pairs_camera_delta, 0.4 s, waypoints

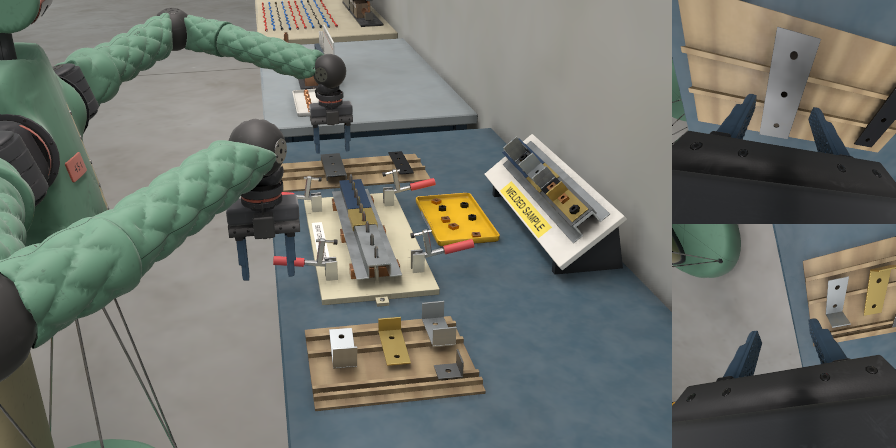R -110 74 1194, 4 90 42, 99 -9 9, 62. L -9 -208 1993, 4 90 43, 99 -8 8, 69. Base. Camera 748, -4 -90 -43

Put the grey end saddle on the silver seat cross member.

R: position x=+0 y=+0 z=+0 | L: position x=+2 y=+45 z=+20 rotation rx=+0.0 ry=-0.3 rz=-0.5 | base forward=+0 left=+0 turn_left=+0.0
